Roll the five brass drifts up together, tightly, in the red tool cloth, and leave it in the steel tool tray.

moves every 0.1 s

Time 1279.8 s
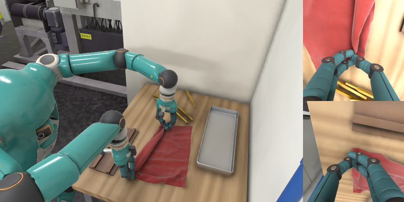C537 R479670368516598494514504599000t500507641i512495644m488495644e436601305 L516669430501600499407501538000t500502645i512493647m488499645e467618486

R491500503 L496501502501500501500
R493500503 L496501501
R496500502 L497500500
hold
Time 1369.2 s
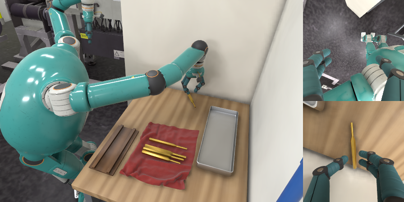C537 R551661486499600509401500485024t500479646i512520647m488520647e501612426 L413619556491600497526499403106t500562645i512439646m488439646e360592593

R503510506
R501505502500500500500
hold
R500500500
hold
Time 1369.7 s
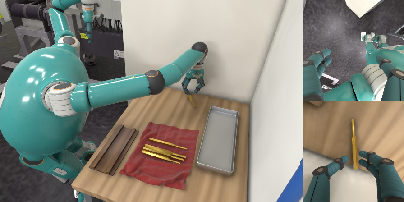C537 R551663487499600509401500485024t500479646i512520647m488520647e501614428 L413619556491600497526499403106t500562645i512439646m488439646e360592593

R499504500500499500500
R497510502499497500500
R497514502498497500500
R498513501
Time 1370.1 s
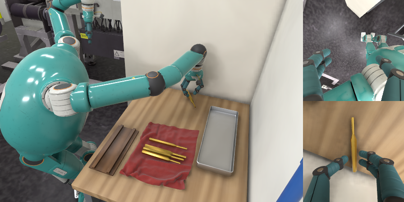C537 R551666488498600508402500483024t500479646i512520647m488520647e501615428 L413619556491600497526499403106t500562645i512439646m488439646e360592593

R500511500
R500509500
R500507501
hold
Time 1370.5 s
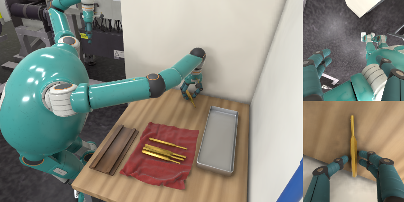C537 R550671488498600507402500482024t500479646i512520647m488520647e501618428 L413619556491600497526499403106t500562645i512439646m488439646e360592593

hold
Rt500505500i500496500m500496500
Ri500495500m500495500
Rt500505500m500495500
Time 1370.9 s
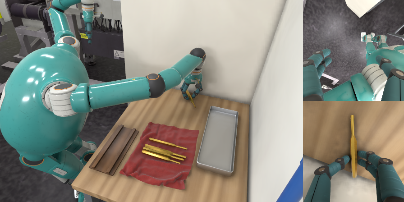C537 R550671488498600507402500482019t500482646i512519646m488518647e501618428 L413619556491600497526499403106t500562645i512439646m488439646e360592593

Rt500505500i500495500m500495500
Rt500505500i500495500m500495500
Rt500505500m500495500
Rt500501500i500499500m500499500
Rt500510496i500494498m500493497
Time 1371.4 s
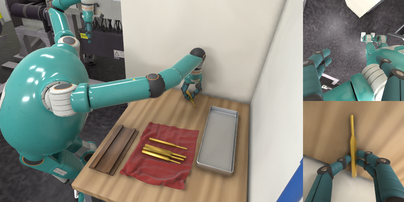C537 R550671488498600507402500482012t500486646i512515647m488514647e501617428 L413619556491600497526499403106t500562645i512439646m488439646e360592593

Rt500518490i500487494m500486493
Rt500525486i500481491m500481490
R500501500t500523487i500482492m500481491
R500501500i500482492
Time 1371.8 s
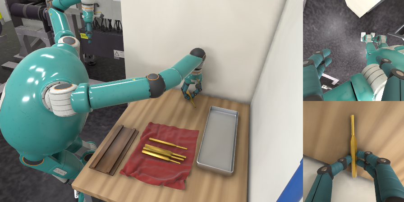C537 R550671488498600507402500482008t500488645i512514646m488513646e501618428 L413619556491600497526499403106t500562645i512439646m488439646e360592593

R500502500t500522488
hold
hold
hold
R500501500
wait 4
R500502500
hold
hold
R500501500
hold
hold
R500499500
R500497500
R500494500
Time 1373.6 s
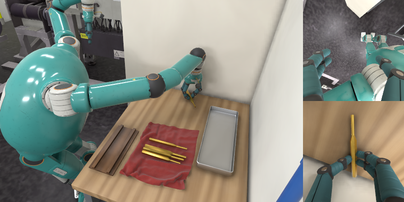C537 R550671488498600507402499482008t500488645i512514646m488513646e501617428 L413619556491600497526499403106t500562645i512439646m488439646e360592593

R500491500
R500490500
R500490500
R500490500
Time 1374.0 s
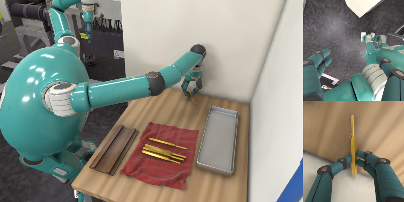C537 R550667488498600507402500482008t500488645i512514646m488513646e501615429 L413619556491600497526499403106t500562645i512439646m488439646e360592593

R500492500
R500495500
hold
hold
hold
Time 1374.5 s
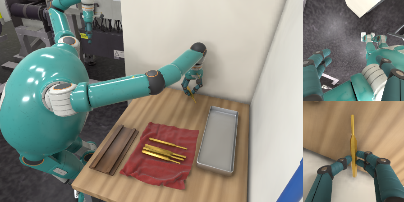C537 R550665488498600507402500482008t500488645i512514646m488513646e501614429 L413619556491600497526499403106t500562645i512439646m488439646e360592593

R494497489500498500500
R487494476500495500500
R484494467500491500500
R482495465500487500500
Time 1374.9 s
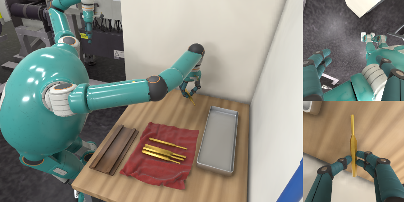C537 R546663479498600507403500474008t500488645i512514646m488513646e502614415 L413619556491600497526499403106t500562645i512439646m488439646e360592593

R482497466500485500500
R484499468500483501500
R485501469500482501500t500512494i500489496m500489496
R485501469500482501500m500490496
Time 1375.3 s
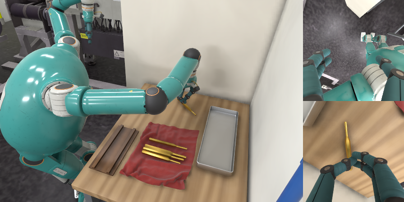C537 R538662465497600506413501451000t500500640i512504643m488504643e501614397 L413619556491600497526499403106t500562645i512439646m488439646e360592593

R488500475500486501500t500494506i500503504m500503504
Ri500502503m500502503
R499500498t500496504i500500502m500500502
Rt500499501i500499500m500499500
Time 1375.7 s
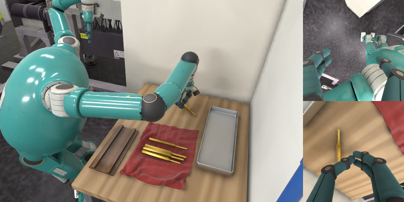C537 R535662458496600506420500440000t500495645i512507646m488506646e499614391 L413619556491600497526499403106t500562645i512439646m488439646e360592593

Rt500510495i500492497m500492497
Rt500517491i500487494m500487494
R502500505499502500500t500511493i500491495m500491495
R505500511498504500500t500496499i500504499m500504499
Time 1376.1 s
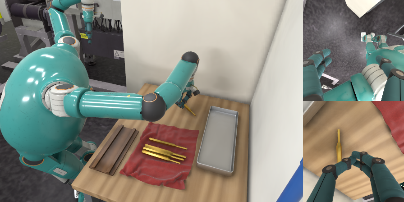C537 R536662459496600506419500442000t500498643i512504645m488503645e500614392 L413619556491600497526499403106t500562645i512439646m488439646e360592593

R508500516496505501500t500483502i500515501m500514501
R509500519496506501500t500482503i500516502m500515502
R509500519496506500500t500484503i500514502m500514502
R509500518496506500500t500492501
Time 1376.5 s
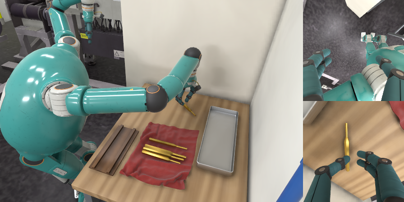C537 R539662467495600500414496449019t500482646i512518646m488517647e502613404 L413619556491600497526500403106t500562645i512439646m488439646e360592593

R507503515496505501500
R504507509498503500500
R502507504499502500500
hold
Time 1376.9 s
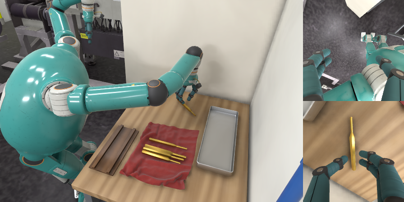C537 R541665471493600497412493454026t500478646i512521647m488521647e503614412 L413619556491600497526499403106t500562645i512439646m488439646e360592593

hold
R500504500
R500509499
R500512499
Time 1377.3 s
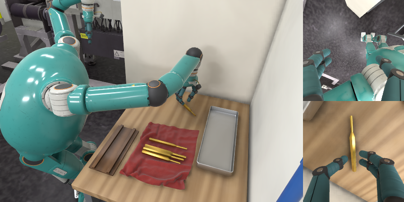C537 R541667471494600497411493454026t500478646i512521647m488521647e503615411 L413619556491600497526499403106t500562645i512439646m488439646e360592593

R500511499
R499510500
R499509500
hold
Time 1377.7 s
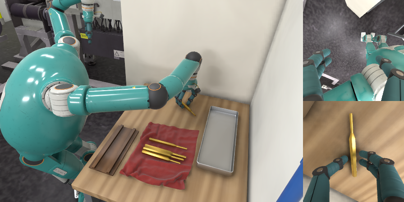C537 R541671471494600497411493454025t500479646i512521647m488521647e503617411 L413619556491600497526499403106t500562645i512439646m488439646e360592593

hold
Rt500504500i500496500m500495500
Rt500505500i500495500m500494500
Ri500495500
Rt500505500i500495500m500494500
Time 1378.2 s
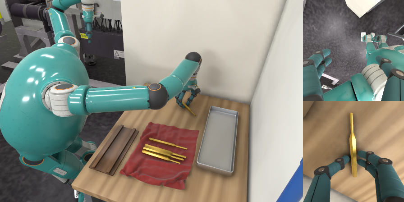C537 R541671471494600497411493454017t500482645i512517647m488516647e503617411 L413619556491600497526499403106t500562645i512439646m488439646e360592593

Rt500505500i500495500m500494500
Rt500505500i500495500m500494500
Rt500501500i500495500m500500499
R500502499t500504498i500497499m500495498
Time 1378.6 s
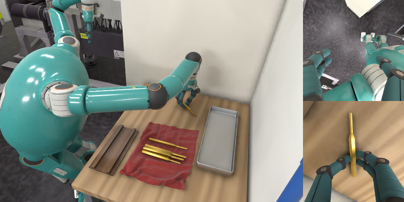C537 R541671471494600497411493454012t500485646i512513647m488514647e503617411 L413619556491600497526499403106t500562645i512439646m488439646e360592593

Rt500514494i500490496m500488495
Rt500522489i500484492m500481492
Rt500524487i500482491m500480491
Rt500523488
hold
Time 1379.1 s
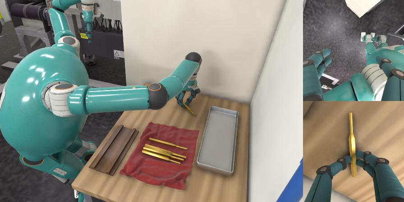C537 R541671471494600497411493454008t500487645i512512646m488512647e503617410 L413619556491600497526499403106t500562645i512439646m488439646e360592593

hold
R500502500
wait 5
R500500500
R500497500
R500494500
R500492500
R500490500
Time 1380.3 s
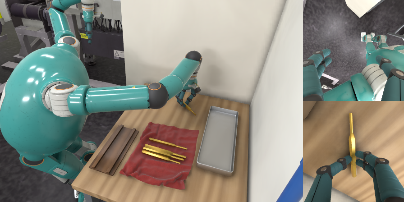C537 R541670471493600497411493454008t500487645i512512646m488512647e503616411 L413619556491600497526499403106t500562645i512439646m488439646e360592593

R500489500
R500490500
R500492500
R500495500
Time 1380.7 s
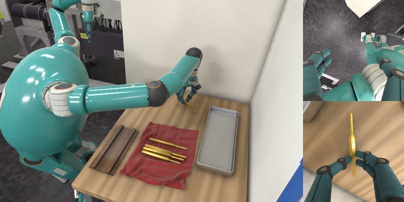C537 R541665471494600497411493454008t500487645i512512646m488512647e503614411 L413619556491600497526499403106t500562645i512439646m488439646e360592593

hold
R500499500
hold
hold
R498500496500497500500
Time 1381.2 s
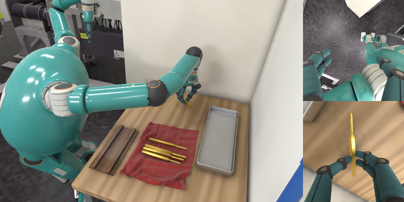C537 R541665470494600497412493454008t500487645i512512646m488512647e503614411 L413619556491600497526499403106t500562645i512439646m488439646e360592593

R495500490500495499500
R492500484501493499500
R489500479501490500500
R487500475500488500500
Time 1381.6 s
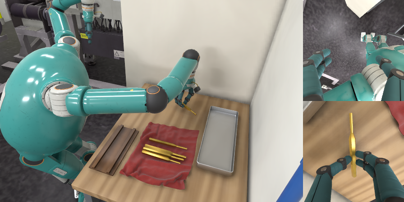C537 R538665464495600497417494444008t500487645i512512646m488512647e502614402 L413619556491600497526499403106t500562645i512439646m488439646e360592593

R486500473500487500500
R485499471500486500500
R485499470500486500500
R485499471500486500500
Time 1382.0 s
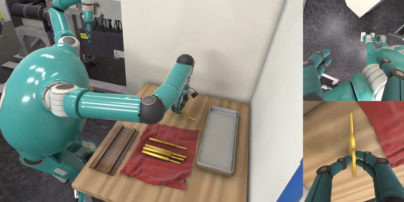C537 R531665451497600496431495428008t500487645i512512646m488512647e499614387 L413619556491600497526499403106t500562645i512439646m488439646e360592593

R485500471501486501500
R486500472501486501500
R486500471500486500500
R485500471500486500500
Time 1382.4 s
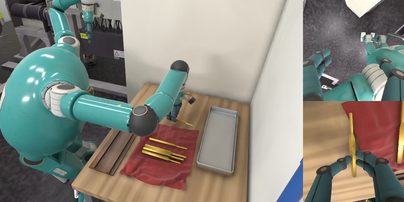C537 R524665437498600496450496413008t500487645i512512646m488512647e493613374 L413619556491600497526499403106t500562645i512439646m488439646e360592593

R485500471500487500500
R486500471500489500500
R486501470500492500500
R487501470
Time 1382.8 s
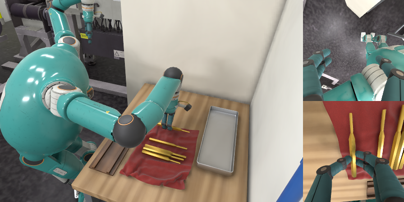C537 R518665425499600497463496407008t500487645i512512646m488512647e484611361 L413619556491600497526499403106t500562645i512439646m488439646e360592593

R489502473
R492507481500500501500
R496512489
R497511492
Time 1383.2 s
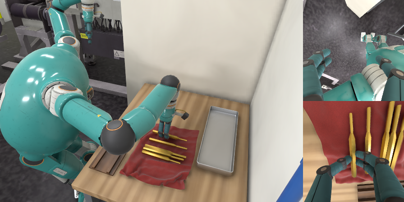C537 R515668416498600497464496407008t500487645i512512646m488512647e477610354 L413619556491600497526499403106t500562645i512439646m488439646e360592593

R497506493
R497502492
R497500491
R496500490
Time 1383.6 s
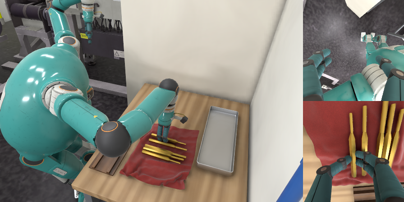C537 R513670412498600497464496407008t500487645i512512646m488512647e474610352 L413619556491600497526499403106t500562645i512439646m488439646e360592593

R496501491
R497501492
R497502494
hold
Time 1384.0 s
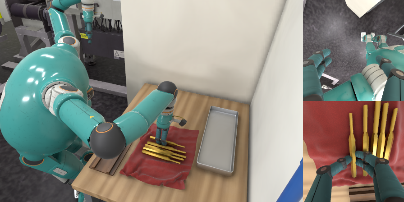C537 R512670410498600496464496407008t500487645i512511646m488512647e471609349 L413619556491600497526499403106t500562645i512439646m488439646e360592593

R500501499
hold
hold
hold
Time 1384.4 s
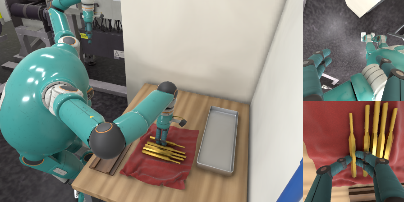C537 R512671409498600496464496407008t500487645i512512646m488512647e471609349 L413619556491600497526499403106t500562645i512439646m488439646e360592593

Rt500520490i500484493m500482492
Rt500509496i500493497m500492497
Rt500499500i500501500m500501500
Rt500498500i500502500m500502500
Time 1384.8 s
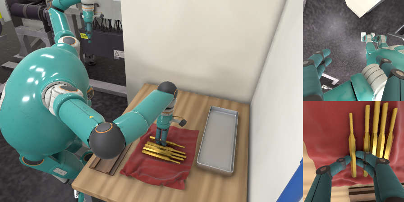C537 R512671409498600496464496407010t500485645i512513646m488513647e471609349 L413619556491600497526499403106t500562645i512439646m488439646e360592593

Rt500497500i500503500m500503500
Rt500497500i500504500m500504500
Rt500495500i500505500m500506500
Ri500505500m500506499
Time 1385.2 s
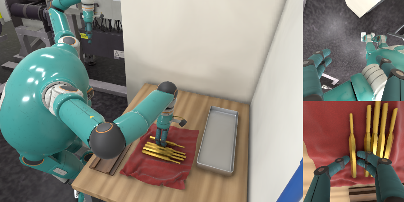C537 R512671409498600496464496407018t500481645i512517646m488517647e471609349 L413619556491600497526499403106t500562645i512439646m488439646e360592593

Rt500498501i500505501m500506500
hold
Ri500504501
hold
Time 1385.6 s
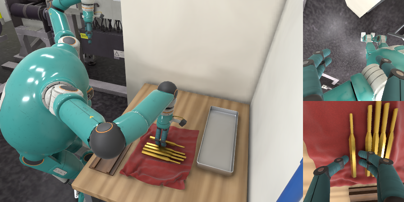C537 R512671409498600496464496407023t500480646i512519647m488520646e471609349 L413619556491600497526499403106t500562645i512439646m488439646e360592593

R499500499
R500493500
R500484500
R497481492501500499500i500499500m500499500
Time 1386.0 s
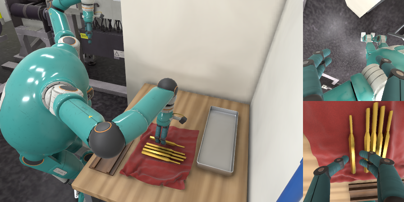C537 R512666409499600497464496407024t500480646i512521647m488521647e470608349 L413619556491600497526499403106t500562645i512439646m488439646e360592593

R493482479i500498500m500498500
R488487466501500500500
R485494457
R484498452501500500500i500499500
